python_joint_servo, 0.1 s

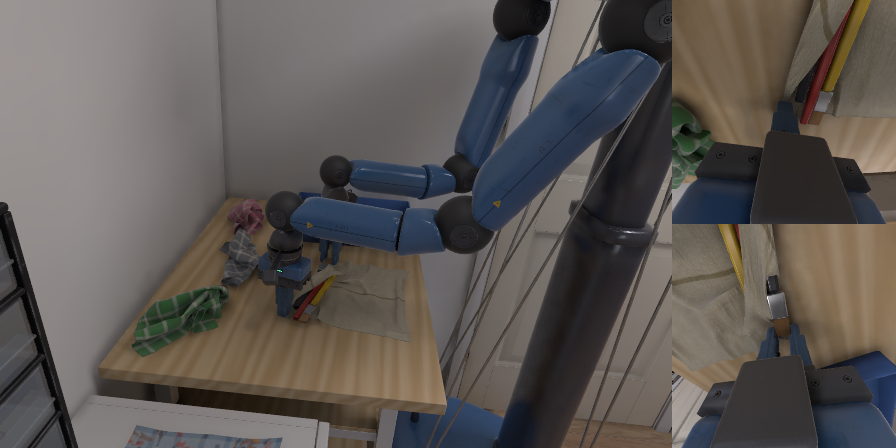R joints -14 5 94 0 -98 -56, 456 -122 24, 1 0 -100, 94 -34 1, 19. L joints -16 22 69 0 -91 -96, 547 80 14, 0 0 -100, -93 38 0, 0. Torso joints 780. Base. Camera 480 828 583, -3 -90 -44, -100 0 6
right.servo_j([-0.244, 0.080, 1.644, 0.002, -1.717, -0.978])
right.gripper.move(0.019)
left.servo_j([-0.281, 0.383, 1.196, 0.003, -1.584, -1.679])
left.gripper.move(0.000)
torso.move(0.780)
base.move(0.000, 0.000, 0.000)

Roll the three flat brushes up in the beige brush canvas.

right.servo_j([-0.233, 0.075, 1.650, -0.002, -1.720, -0.989])
right.gripper.move(0.016)
left.servo_j([-0.280, 0.384, 1.188, -0.001, -1.579, -1.679])
